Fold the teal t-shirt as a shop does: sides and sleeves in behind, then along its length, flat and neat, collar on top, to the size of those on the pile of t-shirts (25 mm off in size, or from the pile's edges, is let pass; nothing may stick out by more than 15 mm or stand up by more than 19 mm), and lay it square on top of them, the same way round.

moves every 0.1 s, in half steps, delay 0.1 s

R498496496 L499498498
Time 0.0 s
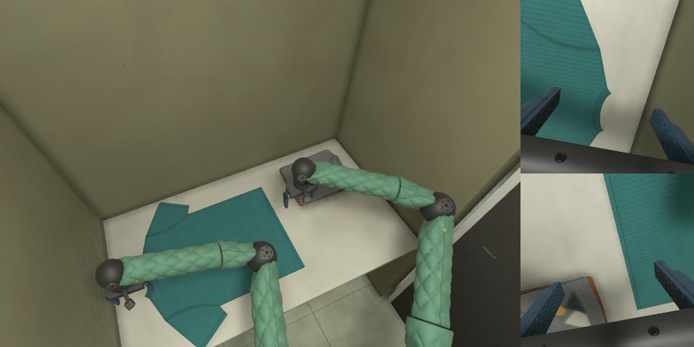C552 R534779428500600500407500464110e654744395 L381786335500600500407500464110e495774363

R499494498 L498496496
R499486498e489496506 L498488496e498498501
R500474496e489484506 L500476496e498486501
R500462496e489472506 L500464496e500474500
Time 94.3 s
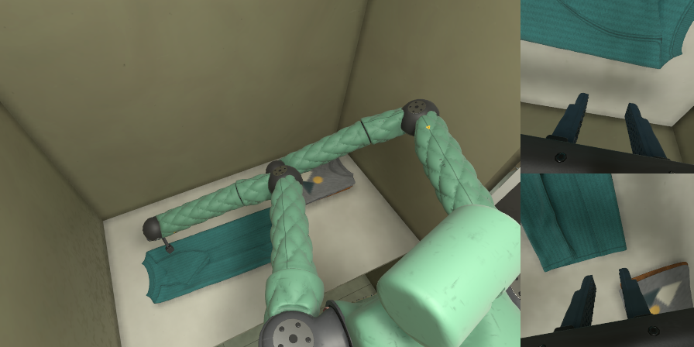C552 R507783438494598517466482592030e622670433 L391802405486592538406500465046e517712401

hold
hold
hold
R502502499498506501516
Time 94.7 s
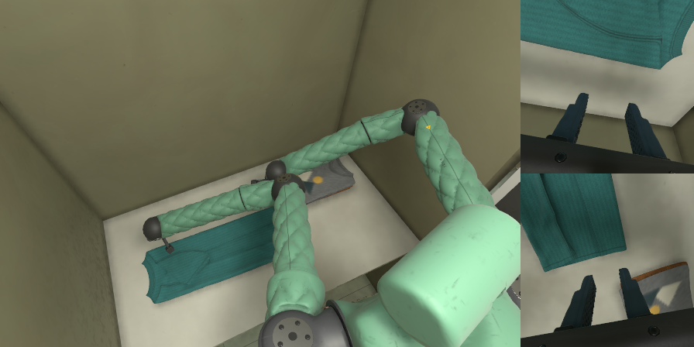C552 R507783438494598517466482592030e622670433 L391802405486592538406500465046e519718399

R504508503498512501500
R505514504499516503500
R505518504499520503500
R505520504497522504500
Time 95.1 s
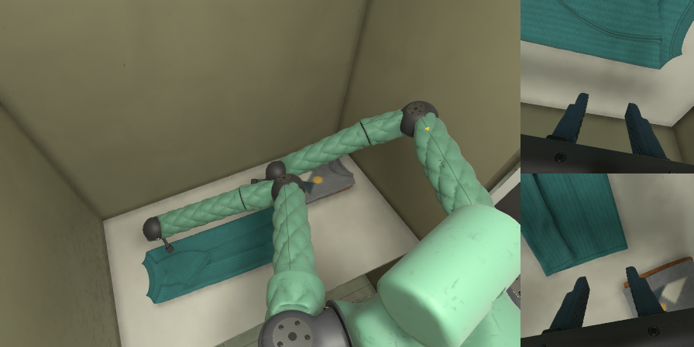C552 R507785439494598516474483595046e622672433 L391802405486592538406500465046e519718399

R503522505497526504500
R504524507498528505500
R506526506500528504500
R507528508497530504500
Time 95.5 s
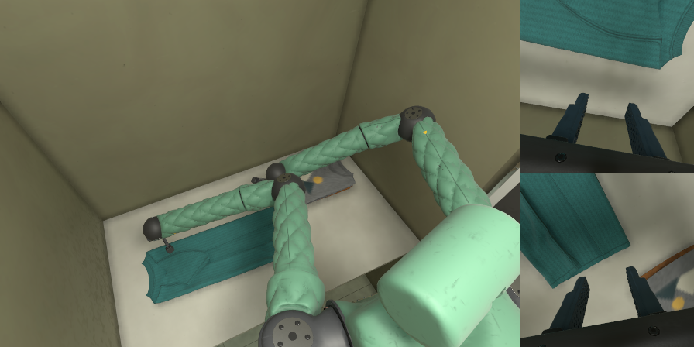C552 R507791440494599516493484598046e623677433 L391802405486592538406500465046e519718399

R505530509497532504500e487536498
R503532510498534505500
R502530508498534505500
R505532509498534505500
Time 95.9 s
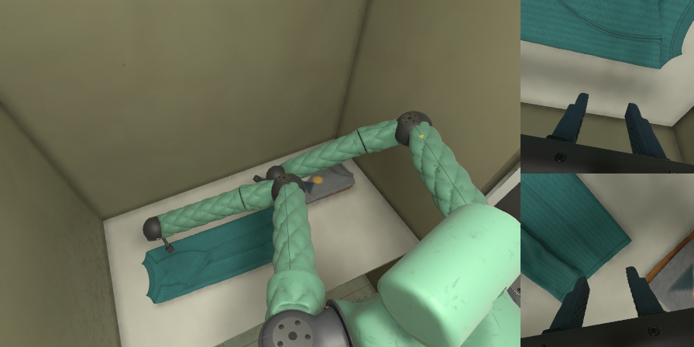C552 R508798442495599515517486597046e622682433 L391802405486592538406500465046e519718399

R505534509498536505500
R506534511498536505500
R506532511497536506500
R505532509497536506500
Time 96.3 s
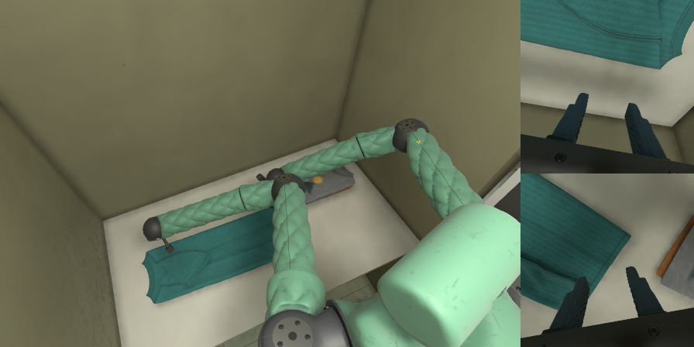C552 R508804445496599515540488591046e622689433 L391802405486592538406500465046e519718399

R503532510498536505500
R505534509498536505500e485538494
R503530510498534505500e487538493
R502530508498532505500e489542492
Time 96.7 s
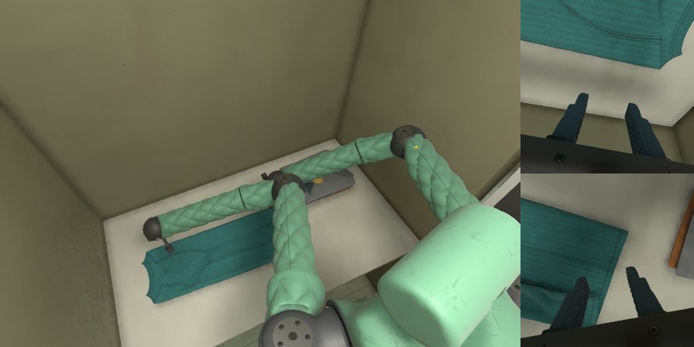C552 R509813448495599514565492575046e622696432 L391802405486592538406500465046e519718399

R504530507497532504500
R505528509497530504500
R504526507498528505500
R504524507498528505500
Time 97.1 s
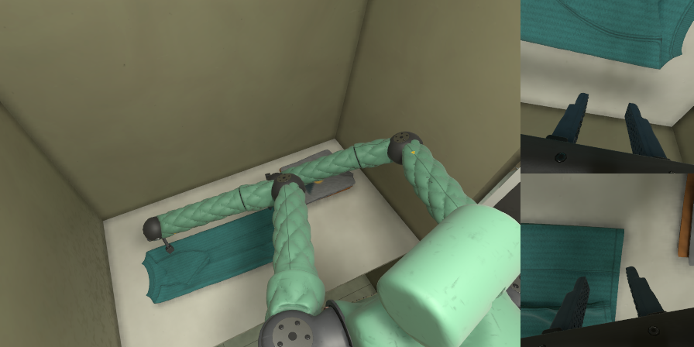C552 R509820450496599513581496559046e622703431 L391802405486592538406500465046e519718399

R505522504497526504500
R503520505499522503500
R503518505499522503500
R502514504499518503500
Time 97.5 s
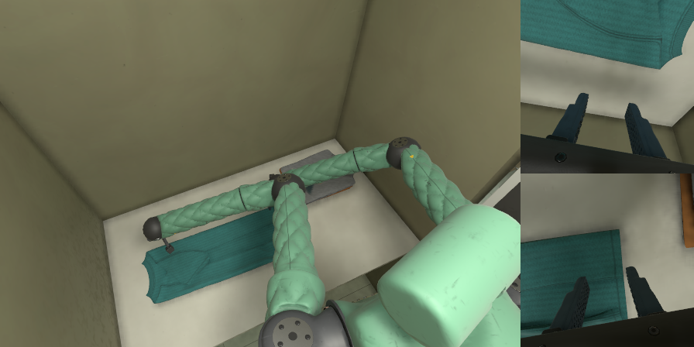C552 R509825451495599513590499543046e622708430 L391802405486592538406500465046e519718399

R504512503499514503500
R504506503501508502500
hold
hold
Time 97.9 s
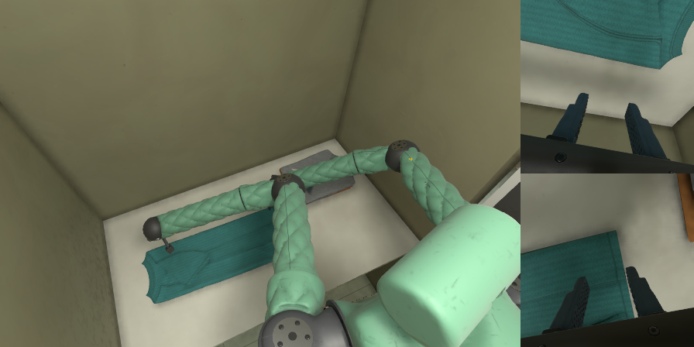C552 R509828452495599513594500535046e622711429 L391802405486592538406500465046e519718399

hold
L501496497e502524492
Le506548483
Le510562476
Le509562475
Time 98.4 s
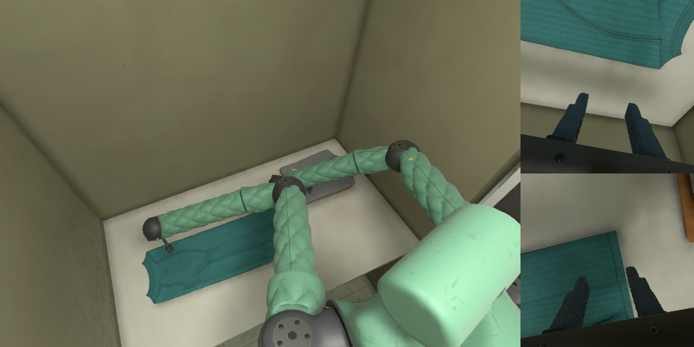C552 R509828452495599513594500535046e622711429 L391802404486592538406500465046e521723397

Le510564472
Le507562471
Le505556472
hold
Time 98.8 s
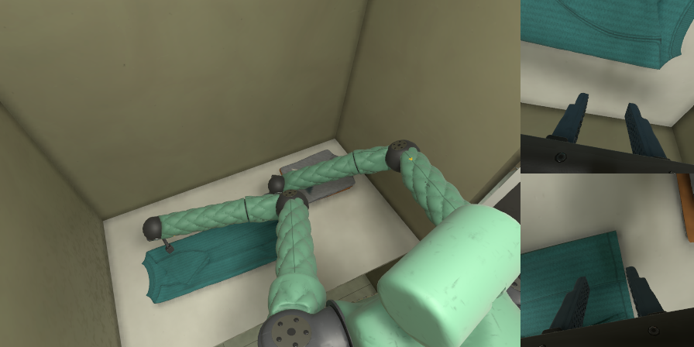C552 R509828452495599513594500535046e622711429 L391802404486592537406500465046e523735392

hold
hold
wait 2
L500496496
L494494494503498501500e492514493
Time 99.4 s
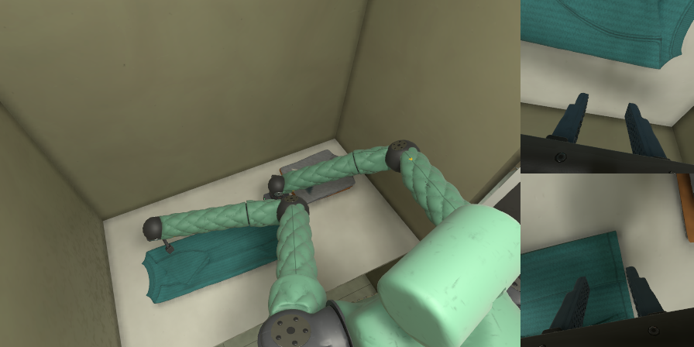C552 R509828452495599513594500535046e622711429 L391802405486592538406500465046e524739390

L490494490503496501500e490520490
L485494485501494502500e487522489
L480492484504492503500e484524488
L476492481504492503500e481532483
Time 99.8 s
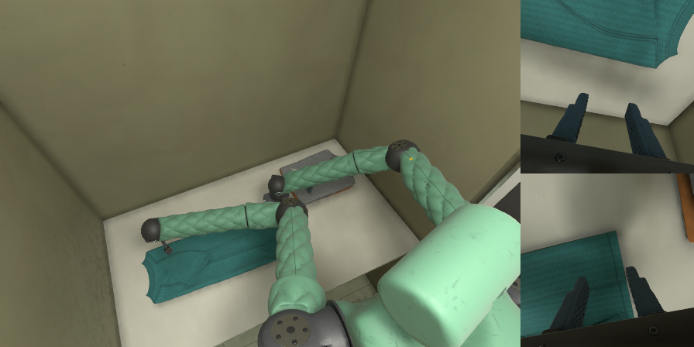C552 R509827452495599513594500535046e622711429 L388802403484591538407500463046e523742388

L471488480505490504500e480538479
L466488475505488504500e477542474
L467486473506488503500e476544472
L464484472506488503500e473548467
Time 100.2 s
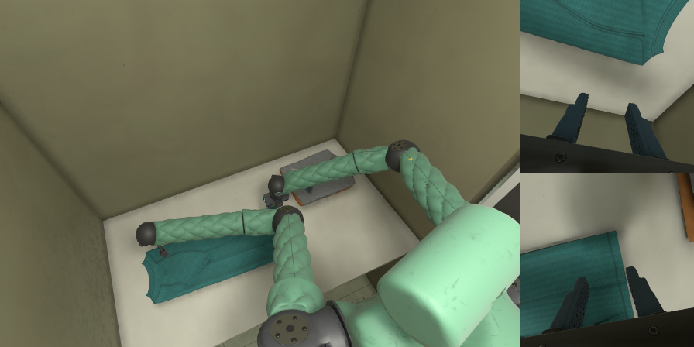C552 R509828452495599513594500535046e622711429 L383801400480590539410499457046e519749384

L462482473507488505500e471552464
L462480473507488505500e471556459
L465478474509488504500e471556455
L467476473510490506500e469560448
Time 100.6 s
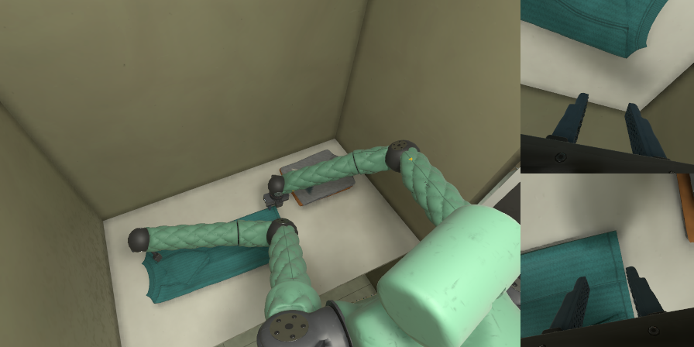C552 R509828452495599513594500535046e622711429 L374797394474587542415499448046e514760377

L469476476510490506500e469560444
L472476479511490503500e467562440
L477474483511492503500e466560434
L483476486510494501500e466560430
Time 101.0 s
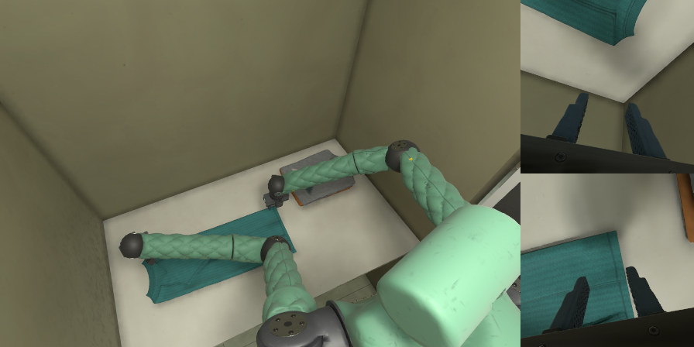C552 R509827452495599513594500535046e622711429 L366793389468583545419500441046e508773365

L490478490510496501500e466558425
L495480491509498500500e466558421
L500480496509500500500e465554416
L507480501509502500500e464550415
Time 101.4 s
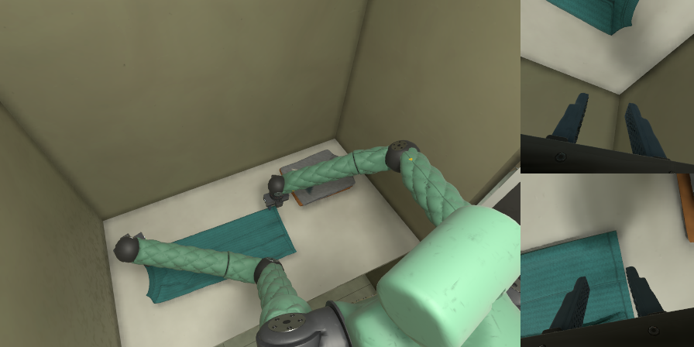C552 R509828452495599513594500535046e622711429 L363789387466580549421503439046e501786349

L510476506508502498500e459548408
L509464513507502501500e445542405
L508450523505504504500e431536399
L512444530504508507500e425526404
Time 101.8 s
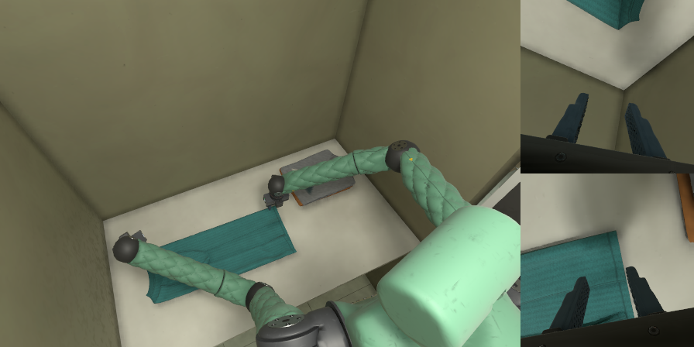C552 R509827452495599513594500535046e622711429 L364784389466578553421507439046e492796329

L522446536502510508500e421518406
L535458538501510506500e425512409
L546472539499510503500e426504411
L554486536498512501500e427498412
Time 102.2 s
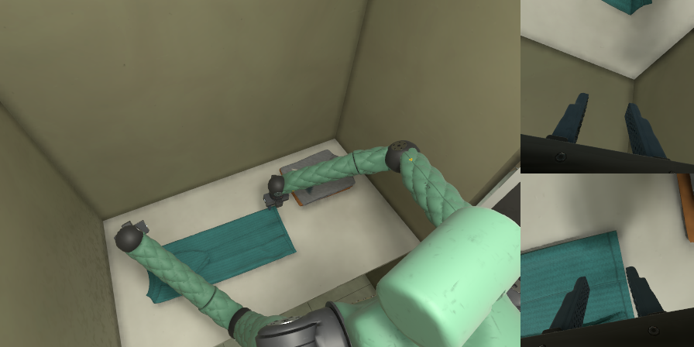C552 R509828452495599513594500535046e622711429 L369775396466576555417503444046e477801309

L561498533497512499500e430494418
L566508528495512498500e433490423
L567516522492512498500e436484433
L567522518492512498500e439480438
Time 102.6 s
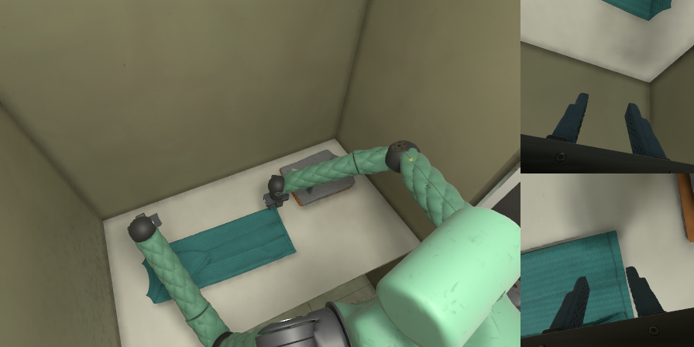C552 R509828452495599513594500535046e622711429 L381775403470578555413502450046e463801290

L569530513492512498500e442478440
L565534506491510496500e446476447
L564538499491510496500e449474453
L561540494491510496500e453476460
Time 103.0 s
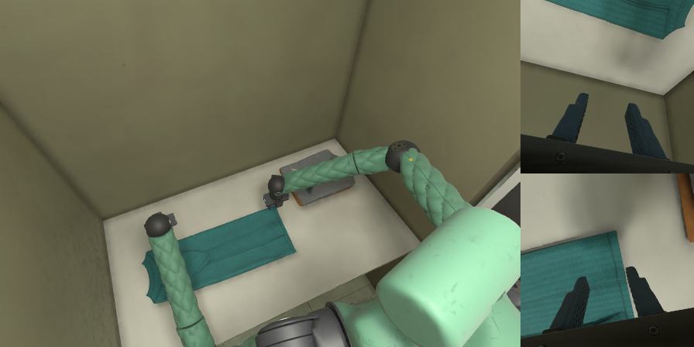C552 R509828452495599513594500535046e622711429 L395782406475583551410500456046e452797275

L559542491490508494500e457476464
L554540486490506494500e461476471
L549538485491506496500e465476474
L543534483491506496500e468478479
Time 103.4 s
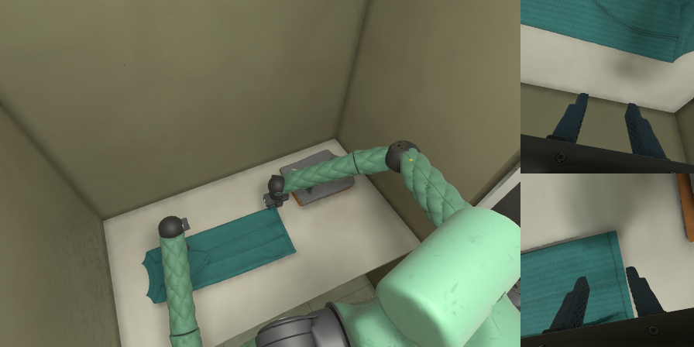C552 R509827452495599513594500535046e622711429 L407792404481587546408500461046e443792265

L540532481491504496500e473480485
L533526482492504498500e479484491
L528524485494504497500e481488494
L521516488495502496500e484490500
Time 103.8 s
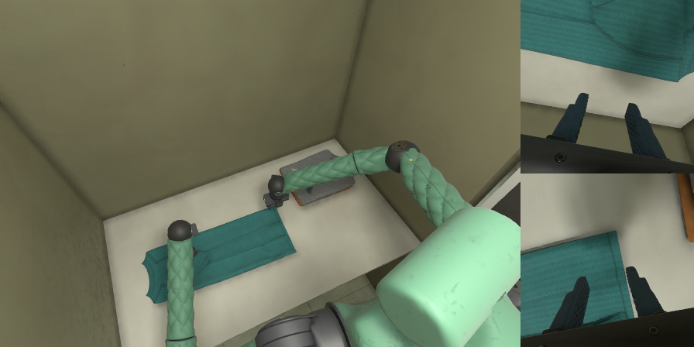C552 R509828452495599513594500535046e622711429 L414799401484590540407499464046e438788258

L516510491e491494505
hold
L504498495
hold
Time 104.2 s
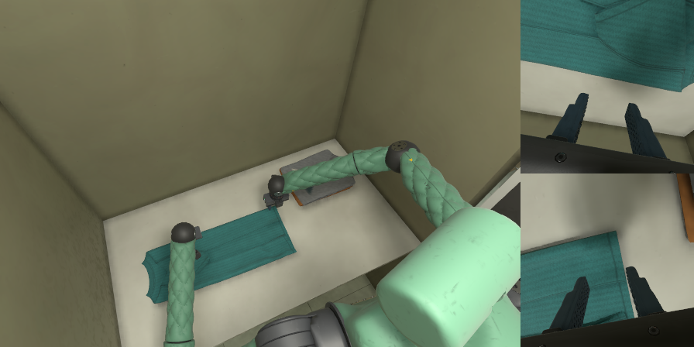C552 R509828452495599513594500535046e622711429 L417803399486591538406500465046e436786256

hold
L502496499
R504496498 L503496501
R506496499500502500500 L505496502 B500500501
R510496501 L509496504498502501500 B501500502
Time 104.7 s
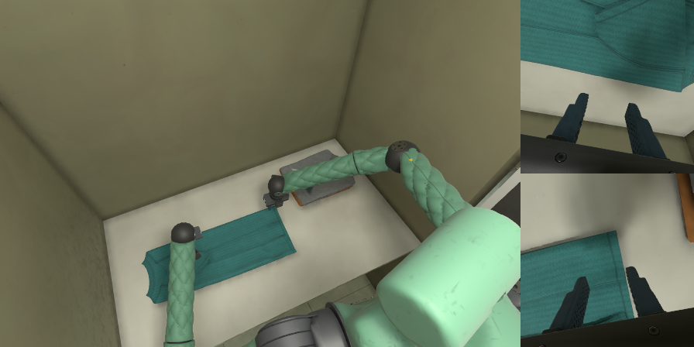C552 R509827452495599513594500535046e622711429 L417803399486591539406500465046e436786256

R513498502 L510496506 B501500504
R517498502500502500500 L512498509500502500500 B500501505
R521498500 L515498510 B501501506
R524496503500504500500 L518496513500504500500 B501501507
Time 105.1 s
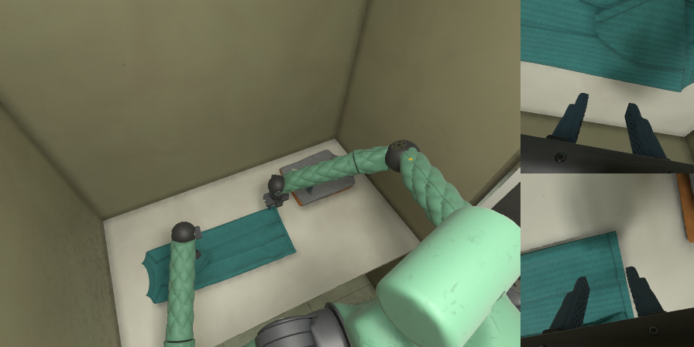C552 R509828452495599513594500535046e622711429 L417803399486591538406500465046e436787257

R526496506 L522496515 B501501508
R529496507500504500500 L523496517500504500500 B501501509
R533496507500504500500e514498501 L525496521500504500500 B502501511
R538498507500504500500e519498501 L528496521500504500500 B502502512
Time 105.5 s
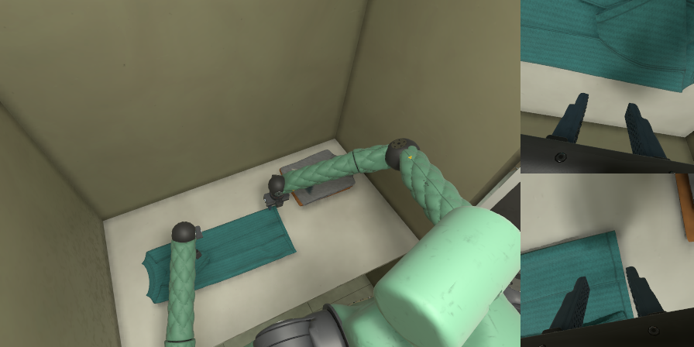C552 R510827452495599513594500535046e623710431 L418803399486592538406500465046e436787257

R539498508500506500500e519500501 L529498523500506500500 B502502512
R541496507500506500500 L532496526501506502500 B502502513
R543496508500506500500 L534496529501506502500 B502502515
R548496508500506500500 L537496530502506499500 B502502516
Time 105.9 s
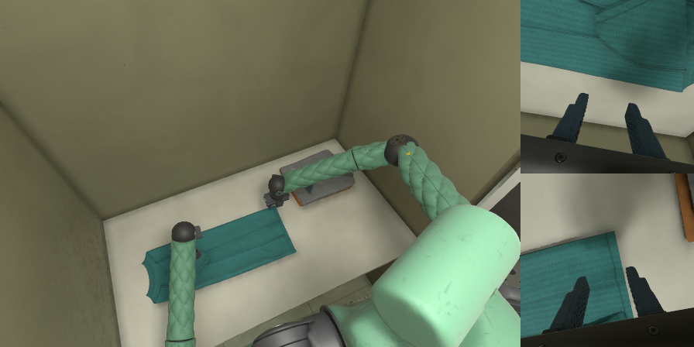C552 R510827452496599513594500534046e622709434 L418803400486592538406500466046e436788258

R551498511500506500500 L538496532502506499500 B502502517
R554498511501506502500 L541494532500508500500 B502502517
R556498510500508500500 L542496534500508500500 B502502518
R557498512500508500500 L544496538500508500500 B503502519
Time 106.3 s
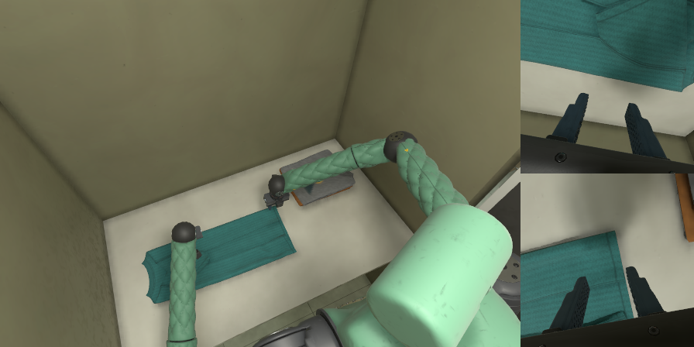C552 R510827452495599513594500535046e622708438 L418803399486591538406500466046e437790258

R559496511500508500500e535496501 L546498539500508500500 B503502520
R562498514500508500500e539494501 L547498540500508500500 B503503521
R565496515500508500500e544496501 L547498540500508500500 B503503521
R567498514500510500500e546500500 L550496541500510500500 B503503522
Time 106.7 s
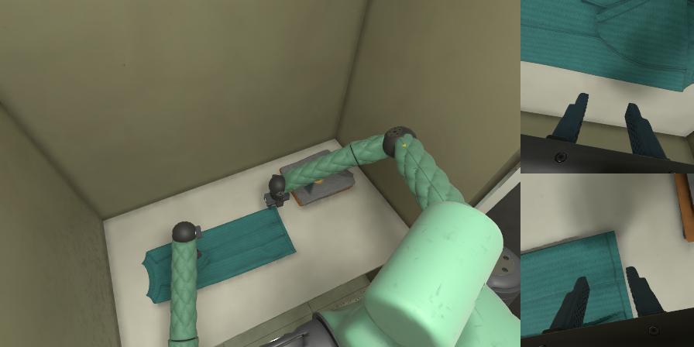C552 R510827452495599513594500535046e621706442 L418803400486591538406500465046e438791259

R569496514500510500500 L552494545500510500500 B503503523
R569496514500510500500 L554496544500510500500 B503503523
R573498517500510500500 L555496545500510500500 B503503523
R572498515500510500500e552496499 L556496547500510500500 B503503524
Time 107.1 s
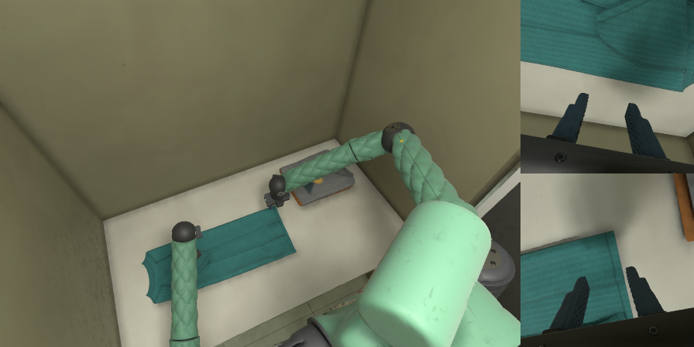C552 R510827452495599513594500534046e620704446 L418803400486592538406500466046e440793260

R572498515500510500500e547494499 L556496549502510499500 B504503525
R572496515500510500500 L556498547502510499500 B504503525
R573498517500510500500 L554498548500510500500 B503503525
R577498515500510500500 L557496551501510502500 B503503526
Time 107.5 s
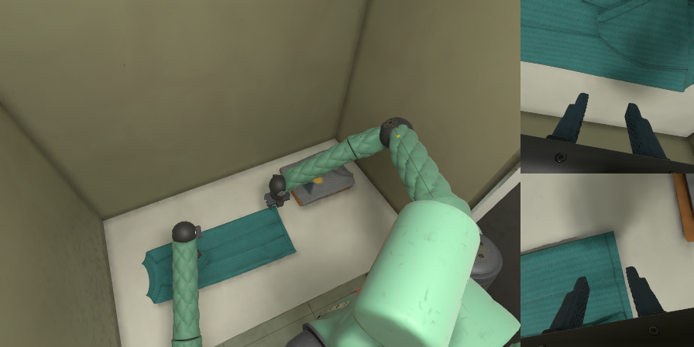C552 R511827453495599513594500534046e619702450 L418803400487591538406500466046e441794260

R577496515500510500500e555494497 L557496546501510502500 B504503525
R577496515499510498500e551492497 L558498548500510500500 B504503525
R575498516499510498500e553494496 L556498549500510500500 B503504526
R574498514500510500500e554498495 L556498549500510500500 B503504526
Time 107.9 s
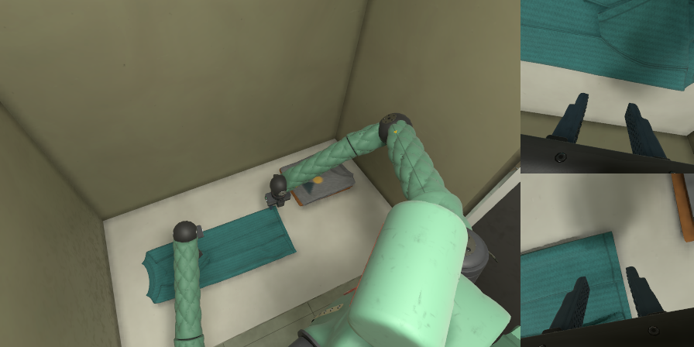C552 R511827453495599513594500534046e618700454 L419803400486591538406500466046e443795261

R576496513500510500500e556498494 L556496547502510499500 B504503526
R577496515500510500500e556496494 L556496547502510499500 B504503526
R574498514500510500500e553498493 L556498547500510500500 B503503526
R575498516500512500500e553496493 L556498549500512500500 B503503526
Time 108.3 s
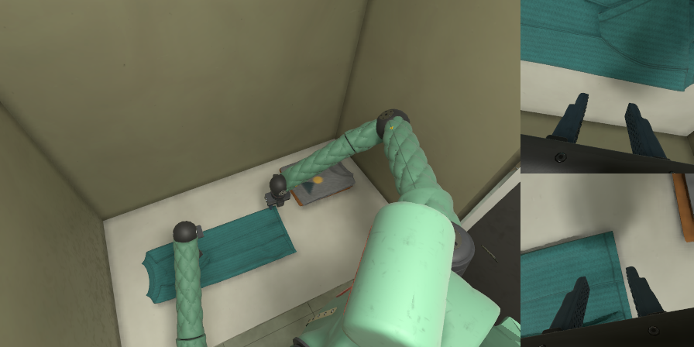C552 R511827453495599512594501534046e616699457 L419803400486591538406500466046e445796262

R574496514500510500500 L556496547500512500500 B504503526
R571496513502510499500 L553496546500510500500 B504503524
R571498513502510499500 L553498546500510500500 B503504524
R571496513500510500500e552496492 L555498545502510499500 B503504525
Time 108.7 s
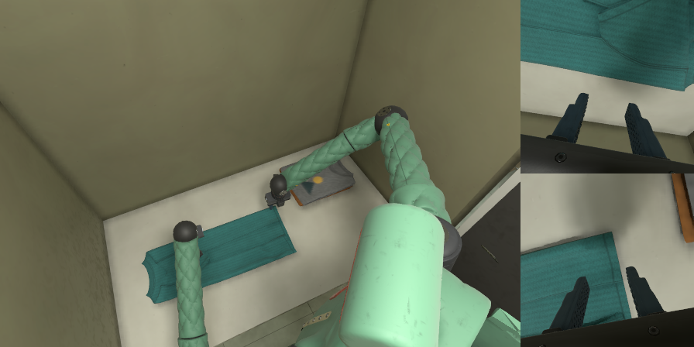C552 R511828453495599513594501534046e615697459 L419802400486591538406499466046e447796262

R571496513500510500500e546492493 L554496544502510499500 B504503525
R569496513500510500500 L551496543500510500500 B504503524
R569498513499510498500 L550498546500508500500 B503503523
R567498514499508498500 L548498542500508500500 B503503522
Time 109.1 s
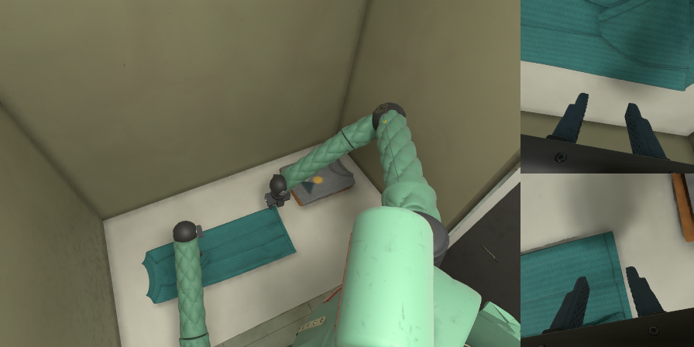C552 R511827453495599513594501534046e613695461 L419802400486591538406500466046e448796262

R563496511500508500500 L549496539502508499500 B503502522
R563496511500508500500 L545496537500510500500 B503502522
R558496509502508499500e537492493 L545496537500510500500 B503503520
R556498510502508499500e533494493 L540496535500508500500 B502503519
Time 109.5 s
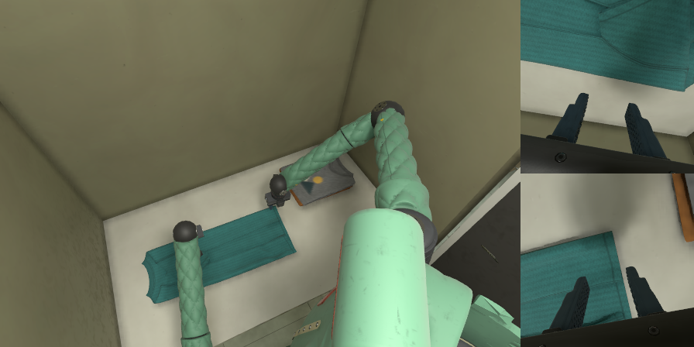C552 R511827453495599512594501534046e612694462 L419803400486591538406500466046e450796263

R553496510500508500500e535494492 L539498533502506499500 B502502518
R553496510500508500500 L541498532502506499500 B503502518
R551496511500508500500 L540496531500508500500 B503502517
R548498508500506500500 L535498531500508500500 B502502517
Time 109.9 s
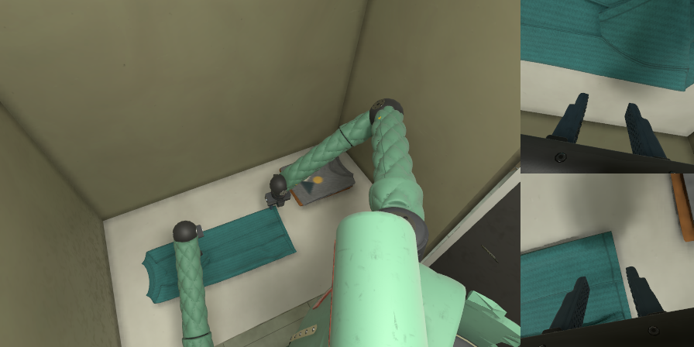C552 R511827453495599513594500534046e610691463 L419802401486591538406500466046e452795263

R545498507500506500500 L534496529500506500500 B502502516
R542496506500506500500 L531496524500504500500 B502502514
R537496505500506500500 L528496521500506500500 B502502513
R535496506 L528496521 B502502512
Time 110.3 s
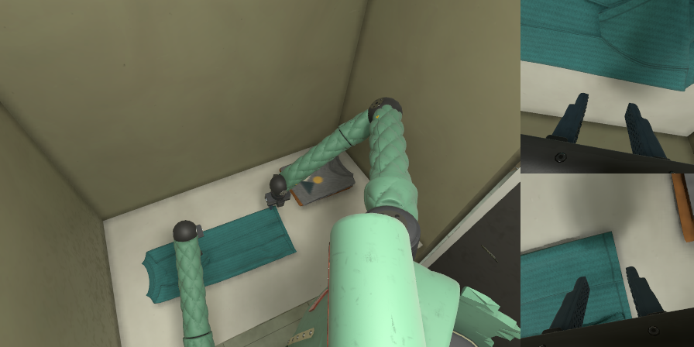C552 R511828453495599512594501534046e609690463 L419803401486592538406500466046e453794263

R530496504500504500500 L524496519502504499500 B501501511
R531496506 L521496518502504499500 B501501510
R527498503502504499500 L519498514501504502500 B501501509
R524498503 L518496513501504502500 B501501508
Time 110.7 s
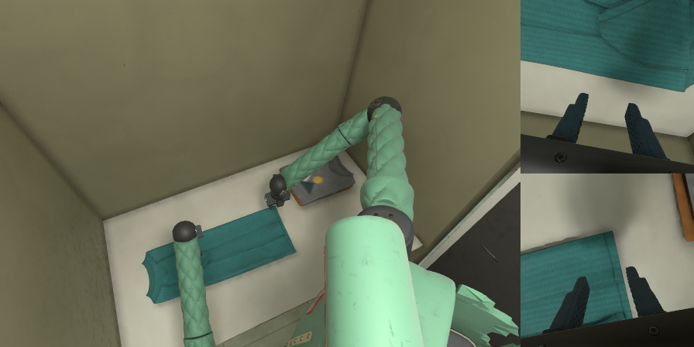C552 R511827453495599512594501534046e608689463 L419803400487591538406500466046e453794263

R519496501500502500500 L515498510 B501501507
R517496502500502500500 L511496508500502500500 B501501505
R513498499500502500500 L510498506 B501500504
R509498500 L506496503 B500500503
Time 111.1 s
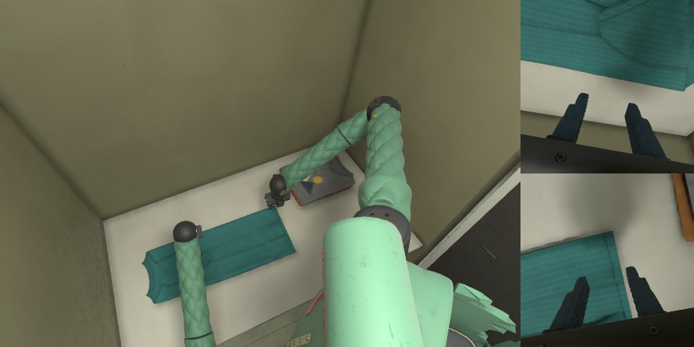C552 R511827453495599513594500534046e607689463 L419803400486591538406500466046e454794263

R506496499
L502496499 B500500501
hold
hold
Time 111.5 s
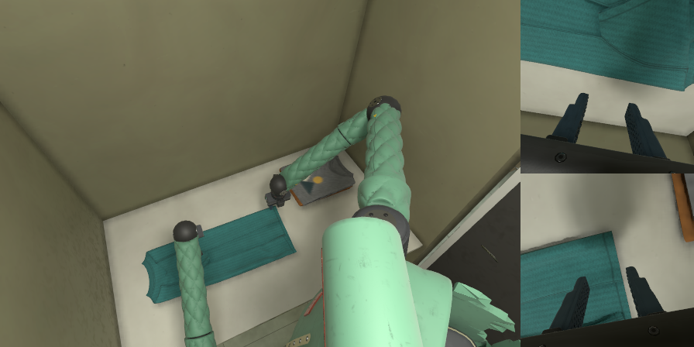C552 R511827453495599512594500534046e607689463 L419803400486591538406500465046e454794263

hold
L515500499
R501496497 L534504500
L547508502
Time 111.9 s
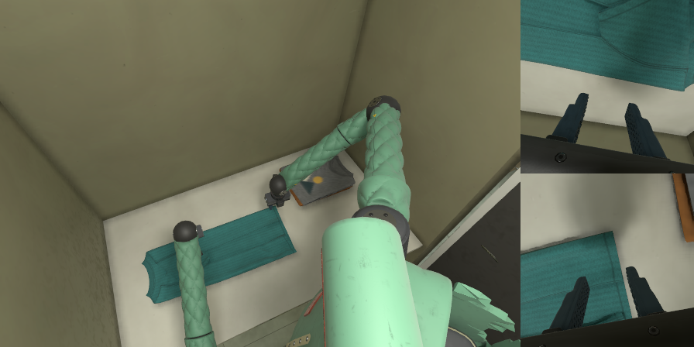C552 R511827453495599512594500534046e607689463 L419803401486591538406500465046e455794263

R501496497 L555508504
L562510505
L566512505
R498498496 L570514503
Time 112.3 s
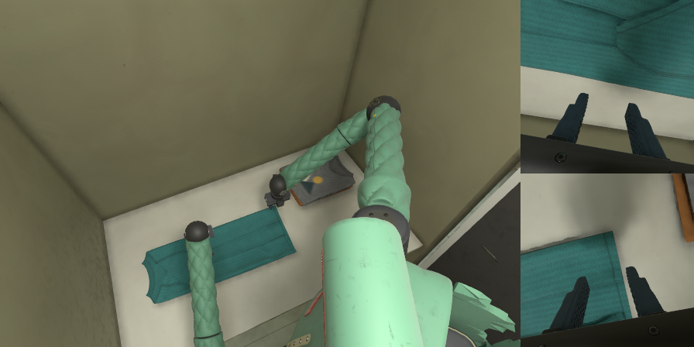C552 R511827453495599512594500534046e607689463 L430805402486591538406500465046e460797263

L575516504
L580516504
L583516507
R499496498 L588516506
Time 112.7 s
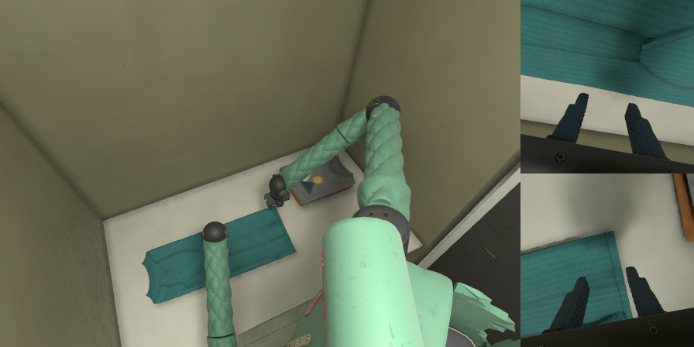C552 R511828453495599512594500534046e606689463 L446809403486591538406500465046e469800263

R498496496 L591518507
L592520506
L595520507
L592518506
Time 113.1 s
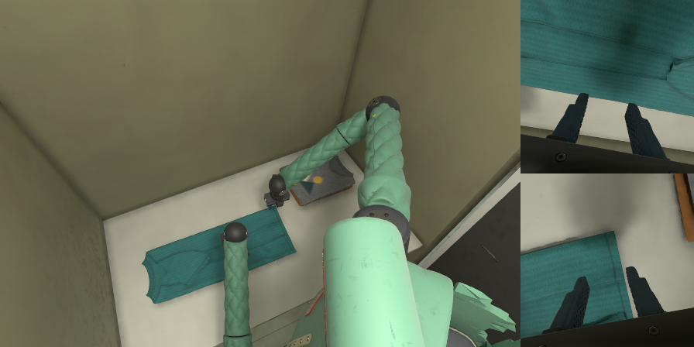C552 R510827452495599512594500534046e606689463 L465813405486591538406500465046e479803263

R498496496 L592518506e518500513
L591518507e494494515
L590520506e485492518
R499498498 L590518506e487492523
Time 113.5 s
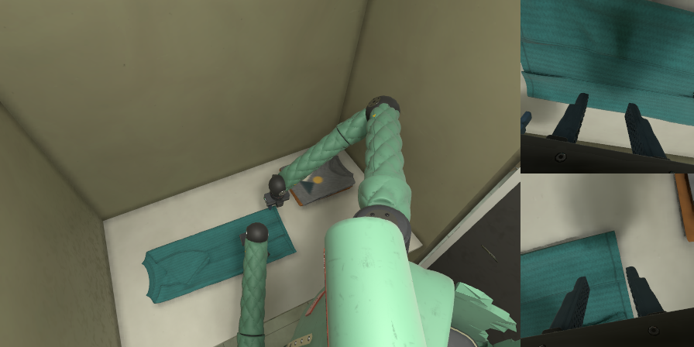C552 R510827452495599512594500534046e605689463 L484818406485591538406499465046e484803264

R499498498 L588516506e485488527
L583514507e474482532
R500496496 L581516506e478484535
L573516503e479482537
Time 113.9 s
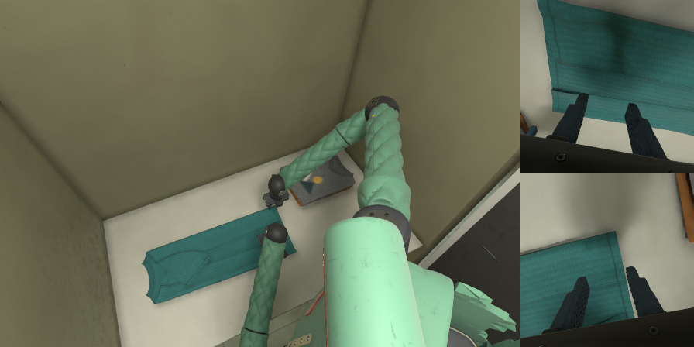C552 R510828453495599512594500534046e605689463 L503822408485591538406499465046e481802268

L568512504e488484536
R499496498 L561510503e488482536
L556510501e486482537
L547508502e478478539
